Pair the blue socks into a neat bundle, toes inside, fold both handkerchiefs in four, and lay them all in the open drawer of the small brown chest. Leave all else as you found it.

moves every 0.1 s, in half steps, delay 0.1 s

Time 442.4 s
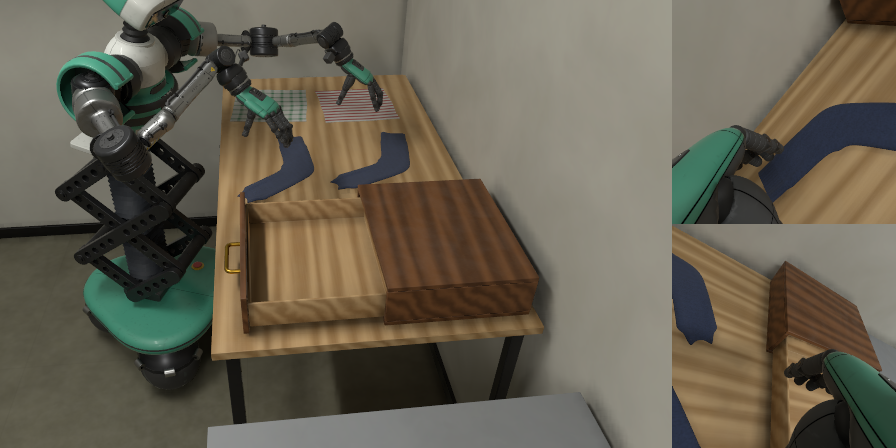C537 R459692600500600500596500473096t515488623i521606624m504606625r487607622l472604602e387674543 L523706681495600501402495518096t515512623i521394624m504394625r487393622l472396602e446682745

L551462546500482493500e504448501
L537468538499486494500e500464503
L523478526498490496500e502476501
L511488515
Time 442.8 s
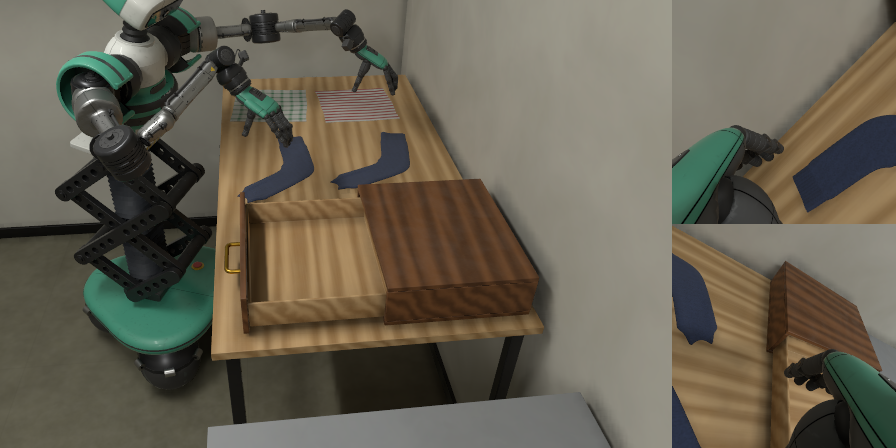C537 R459692600500600500596500473096t515488623i521606624m504606625r487607622l472604602e387674543 L534699691499600500400499506096t515512623i521394624m504394625r487393622l472396602e447672745

hold
L500498500
hold
hold
hold
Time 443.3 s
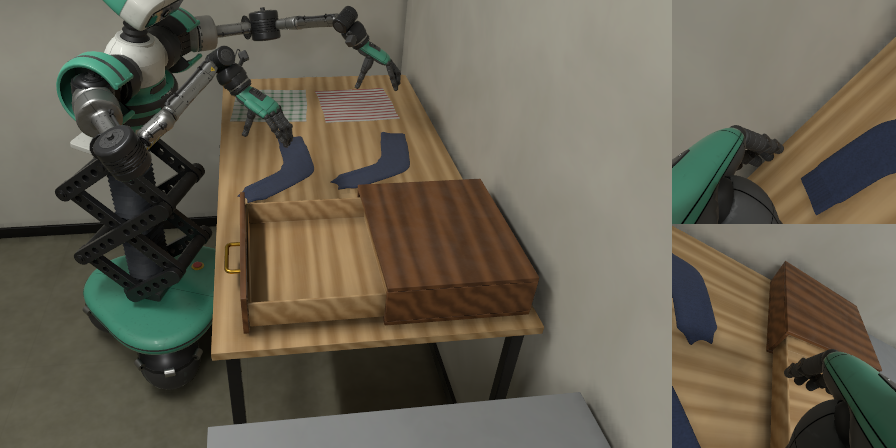C537 R459692600500600500596500473096t515488623i521606624m504606625r487607622l472604602e387674543 L536697692500600500400500504096t515512623i521394624m504394625r487393622l472396602e447670746

R528520515500486500500t500503501i500497501m500497500r500497500l500498501 L506520502t500497501i500503501m500503500r500503500l500502501
R557540530500470500500t500508501i500492501m500491500r500491500l500494503 L513542502t500492501i500508501m500509500r500509500l500506503
R573552539500462500500t500512501i500489501m500488500r500488500l500492504 L519556501t500488501i500511501m500512500r500512500l500508504
R574552540500462500500t500512500i500488500m500488500r500488500 L519554501t500488500i500512500m500512500r500512500
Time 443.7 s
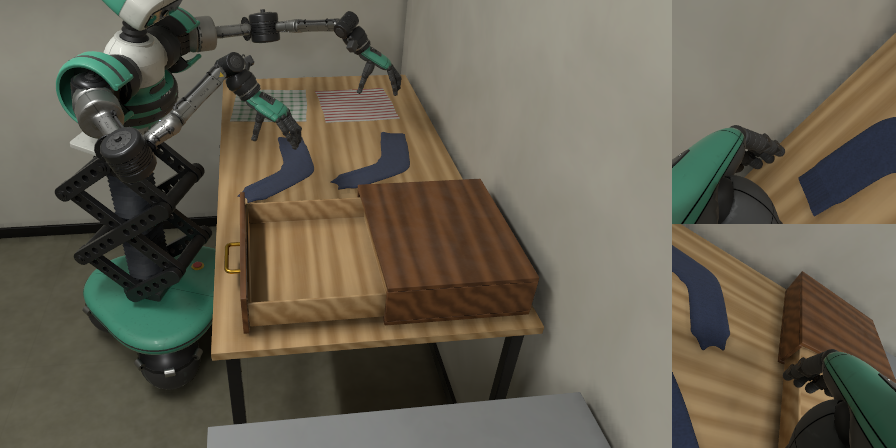C537 R466697604499600500599501486091t515493624i521599626m504600625r488601622l472600604e390676544 L537703693500600500400500504091t515507624i521401626m504400625r488399622l472400604e447672745

R573552539501462498500t500511500i500489500m500488500r500488500l500495502 L518552503t500489500i500511500m500512500r500512500l500504502
R570552540500462497500t500512500i500489500m500488500r500488500l501493503 L516552502t500488500i500511500m500512500r500512500l501507503
R570552540500462497500t500514500i500488500m500488500r500488500l501489503 L516552502t500486500i500512500m500512500r500512500l501512503
R573552539500462497500t500512500i500489500m500488500r500488500l500485502 L518552503t500487500i500511500m500512500r500512500l500516502
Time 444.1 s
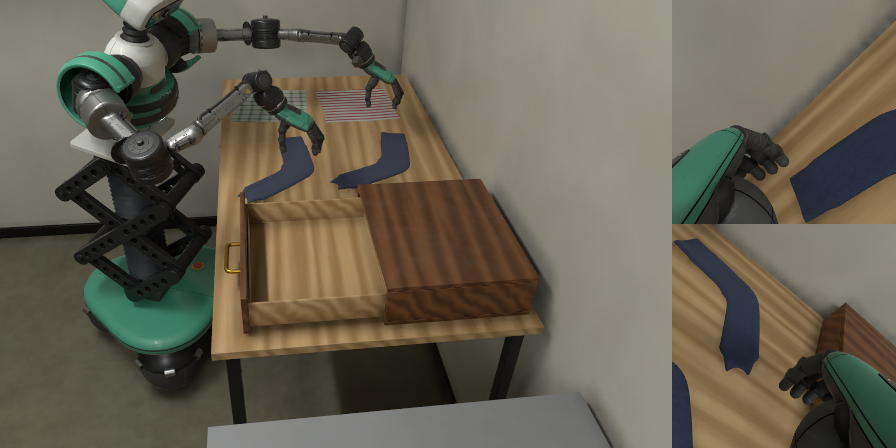C537 R479707611499600500599501510066t515506624i521587626m504587625r488587622l472594607e397681550 L541712693500600500400500504066t515494624i521413626m504413625r488413622l472405607e448676743

R573552539501462498500t500511500i500488500m500488500r500488500l500487500 L518554503t500489500i500512500m500512500r500512500l500513500
R573552539501464498500t500509500i500495500m500495500r500495500l500490500e541512549 L518552503t500498500i500502500m500501500r500506500l500508500
R573552539501466498500t500502500i500494500m500495500r500495500l500496500 L518550503t501485497i500509498m500504499r500504500l500505500
R571552538500468497500t500502500i500497500m500497500l500496500 L520546502t500499500i500503500m500503500
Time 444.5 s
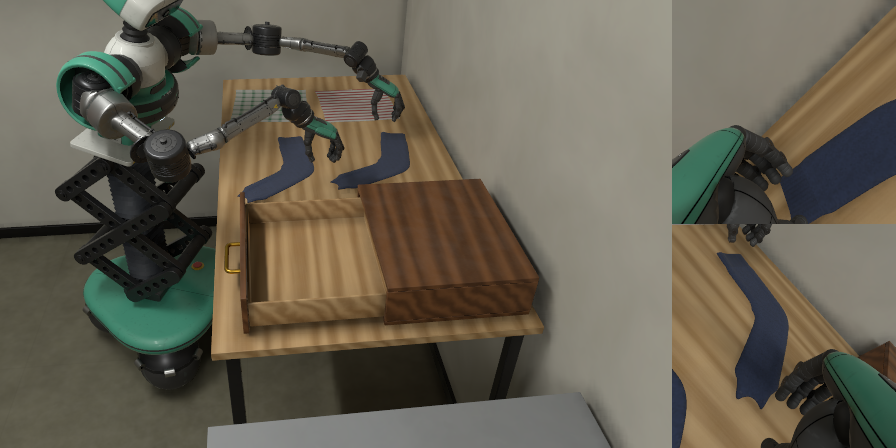C537 R496719620499600500592501539037t515521624i521573626m504573625r488573622l473576609e406685560 L545724693500600500400500504041t515481624i521425626m504425625r488427622l473423609e448680740

R567554537500476497500t500502499i500497499m500498499 L522542503t500498500i500502500m500502500
R563552532500486497500t501513497i500493498m500496499 L525530503t501487497i500508499m500505499
R557550530t500502500i500499500m500499500 L525520503t500501500i500499500m500501500
R549546527t500506499i500496500m500498500 L523516502
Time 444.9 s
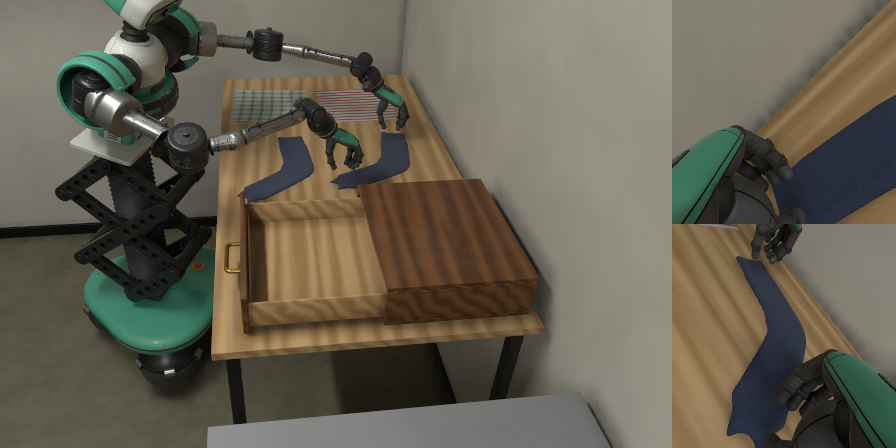C537 R508728626499600500586501552029t515525624i521569625m504570625r488571622l473573609e415687573 L549732694499600500400499504030t516474624i521430625m504428625r488428622l472426609e450683735

R531530519t499494502i500504501m500501501 L516508502t499509502i500495501
hold
hold
Rt500498500i500501500
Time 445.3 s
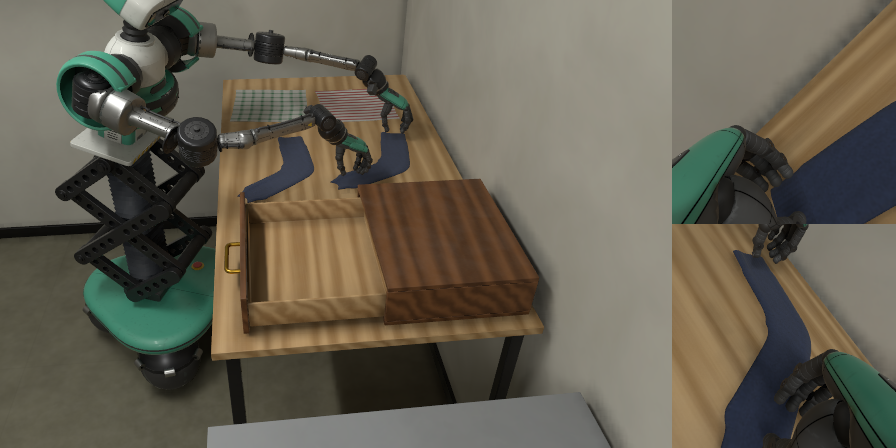C537 R515734630499600500585501552029t515525624i521569625m504570625r488571622l473573609e419688583 L553734694500600500400500504033t515477624i521429625m504429625r488428622l472426609e451683730

R500500500
hold
R502508501 L499510502
R502522504500498500500 L499526504
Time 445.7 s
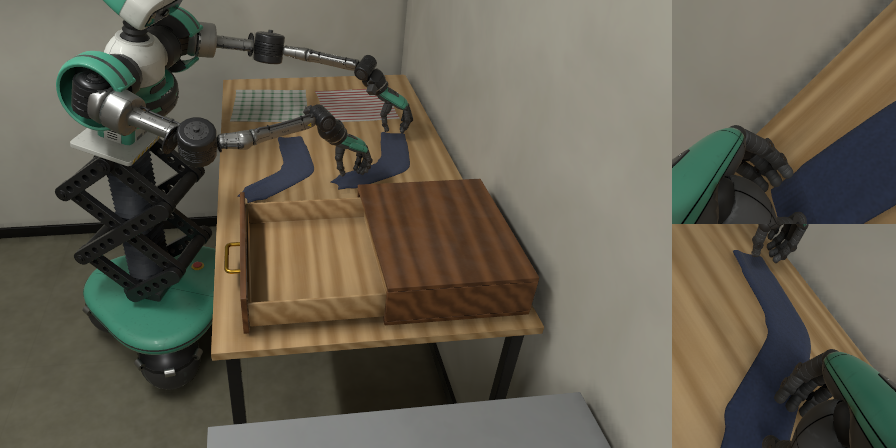C537 R515735630500600500585500552032t515523624i521570625m504570626r488571622l473573609e418688583 L553734694500600500400500504034t515478624i521429625m504429625r488428622l472426609e451683730

R501532506 L500536507501502498500
R502532504 L500534503
R499526502 L499524502
R500516500501500498500 L498516499
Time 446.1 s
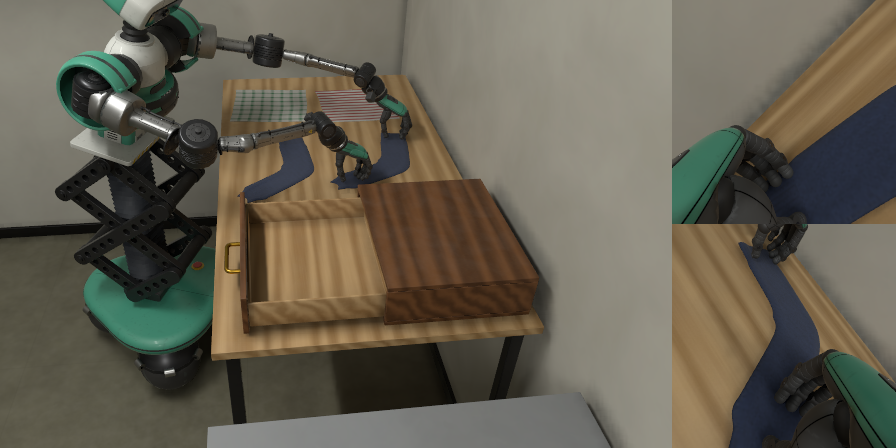C537 R515741631500600500585501553032t515523624i521570625m504570626r488571622l473573609e418691585 L553741695500600500400500504034t515478624i521429625m504429625r488428622l472426609e450686730

R498510499 L500510500
R498512499m500501500 L500512500
R500514500 L500514500m500499500
Rt501500500
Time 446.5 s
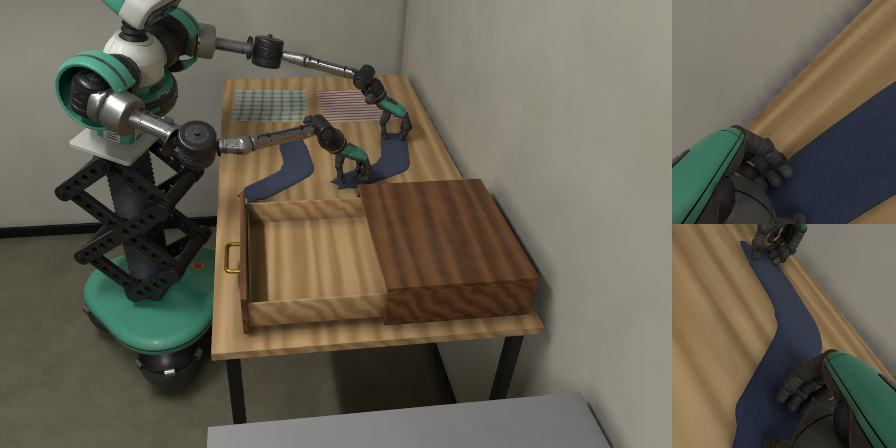C537 R515742631501600500585499553032t514523624i521570625m504570625r488571622l473573609e418692585 L553742695501600500400501504034t515478624i521428625m504429625r488428622l472426609e450686729

hold
R501514498 Li500501500
L500514500
Rt502500501
Rm500501500 Lm500500501
Ri500500501
Rt501505500i500496500m500496500r500495500l500495500 Lt501496500i500505500m500505500r500505500l500505500
Ri500495500 L500516500m500505500
Rt501506500i500494500m500495500r500495500l500495500 Lt500495500i500505500m500505500r500505500l500505500
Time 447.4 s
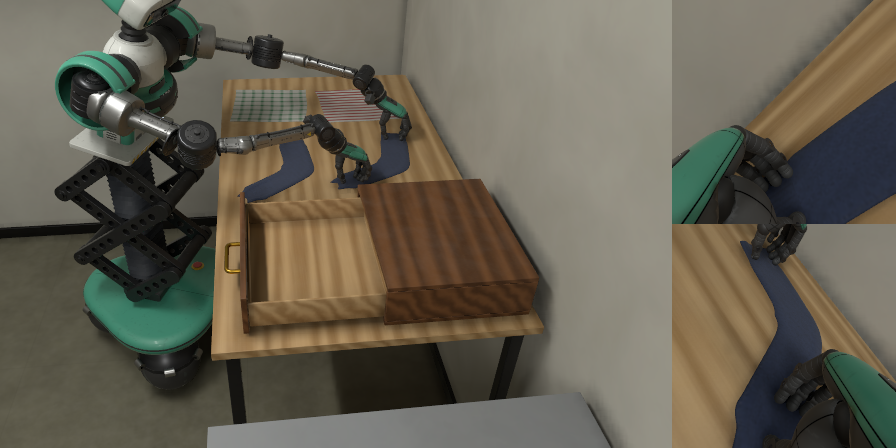C537 R515742631501600500585499553031t514524625i521570626m504570625r488571622l473573609e418692585 L553742695501600500400501504034t515477624i521428625m504429625r488428622l472426609e450687730

Rt501506500i500495500m500495500r500495500l500495500 L502516501t500496500i500506500m500505500r500505500l500505500
R501516498499500502500t500506500i500494500m500495500r500495500l500495500 Lt500496500m500505500r500505500l500505500
Rt500505500i500494500m500495500r500495500l500495500 L502514501t501495500i500506500m500505500r500505500l500505500
Rt500506500i500494500m500495500r500494500l500495500 Li500506500m500505500r500505500l500506500
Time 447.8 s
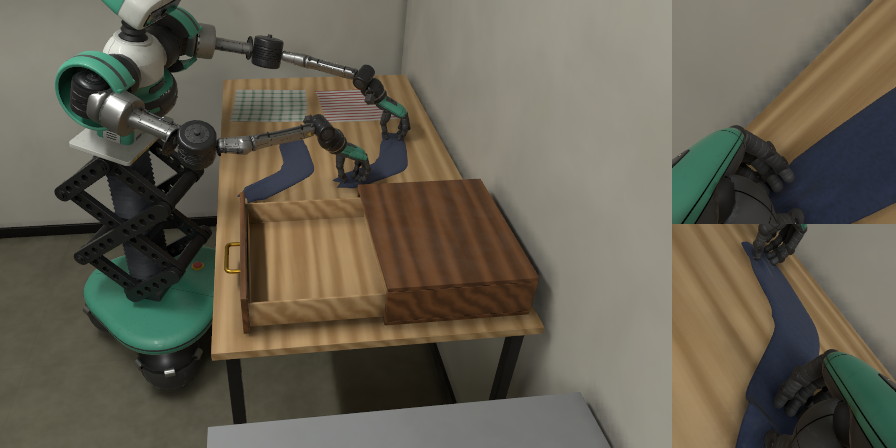C537 R515742631501600500585499553020t515529625i521563626m504564625r488563622l472565609e418692585 L553742695502600500400502504023t514473624i521435626m504436625r488436622l472434609e450687729

Rt501506500i500494500m500495500r500495500l500495500 Lt501495500i500506500m500505500r500505500l500506500
R501514498t501507499i500493499m500495500r500494500l500495500 Lt500495500i500506500m500505500r500505500l500506500
Rt501507499i500493499m500495500r500494500l500495500 L499516502t500495500i500507500m500505500r500505500l500506500
Rt500507500i500493500m500495500r500494500l500495500 Lt500495500i500507500m500505500r500505500l500506500
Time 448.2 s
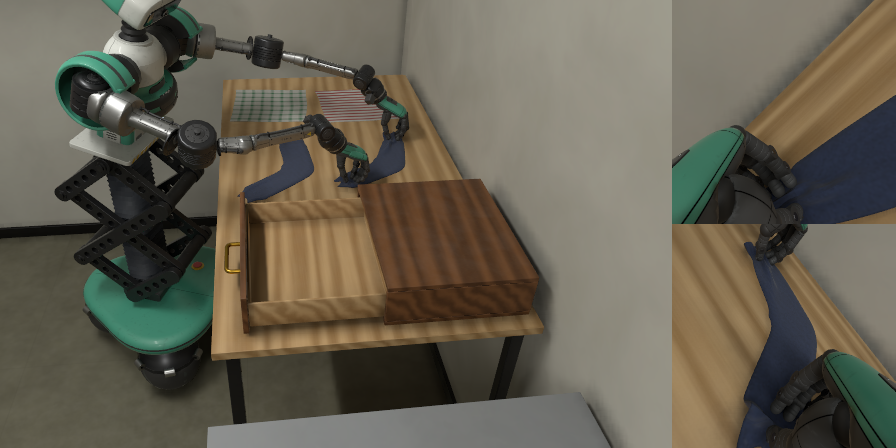C537 R515742631501600500585499553008t515534625i521557626m504558625r488556622l472559609e418692585 L553742695502600500400502504012t515469625i521441626m504442625r488442622l472441609e450687729

R500514497t500505500i500495500m500495500r500494500l500495500 L500516503t500494500i500507499m500505500r500505500l500506500
R500516497t500505500i500494499m500495500r500494500l500495500 Lt500494500i500502499m500505500r500506500l501506500
Rt500508499i500494498m500494499l500495500 Lt500493499m500506499r500506500l501505500
Rt500506499m500494499l501496500 Lt500498499m500506500
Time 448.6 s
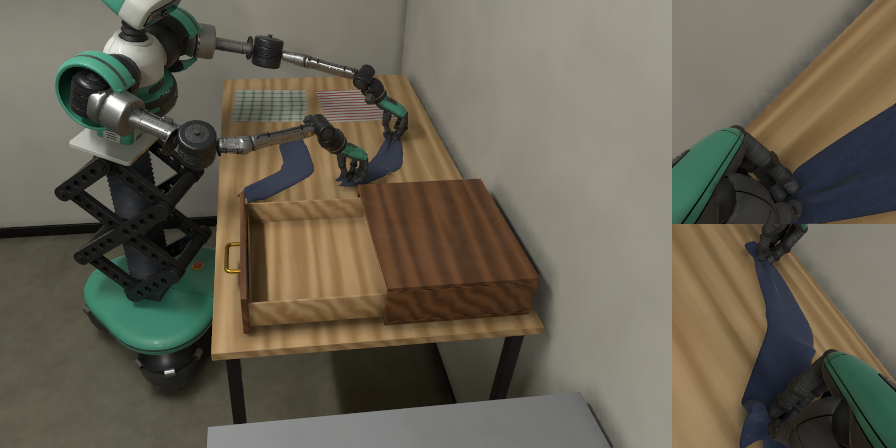C537 R515742631501600500585499553000t515539625i521552626m504552626r487549622l472553609e418692585 L553742695502600500400502504003t515465625i521447626m504447626r488448622l472448610e450687729

Rt501511497i499493498m500498499 L502516501t500492498i500504499m500502499
Rt502519492i498488495m500496497 Lt501483495i500509498m500503498
Rt503526488i498484493m501495496 Lt502475491i499512496m500504497
Rm501495497 Lt503473489i499513494m501506496
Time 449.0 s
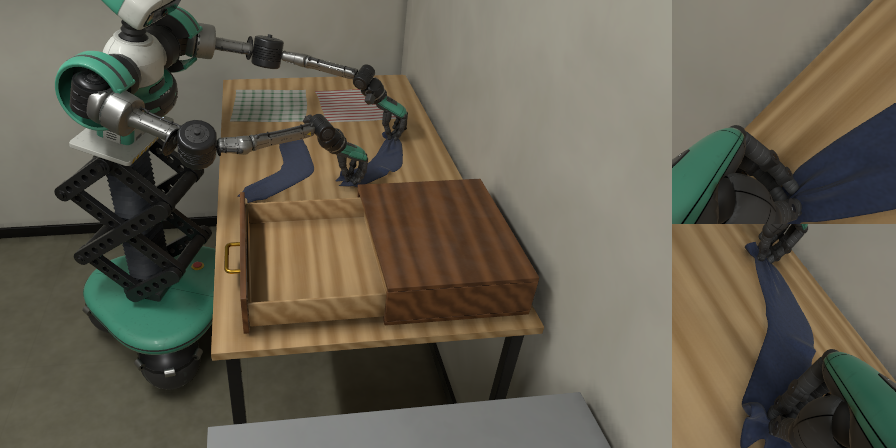C537 R515742631501600500585499553000t514542625i521550626m504549625r487547622l473549609e418692585 L553742695501600500400501504000t515464625i521447626m504450625r488453622l473451610e450687729

Rt505522490
Lm501507497
Li499513495
hold
R502504497 L502506501
R502490497 L502492501
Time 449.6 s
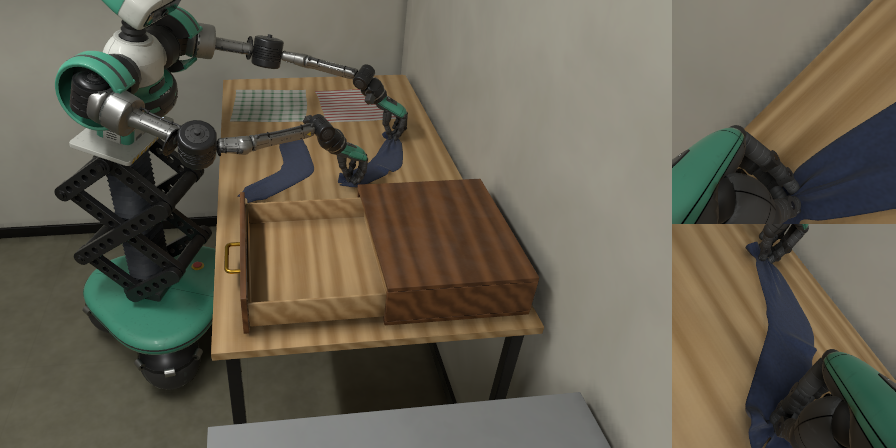C537 R515742631501600500585499553000t511543624i518547624m504550625r487547622l473549609e418692585 L553742695501600500400501504000t515463625i522448626m504449625r488453622l473451610e450687729

R502476497 L503478500
R501464498t507523490 L501466498
R497466500 L498466499499500502500
hold
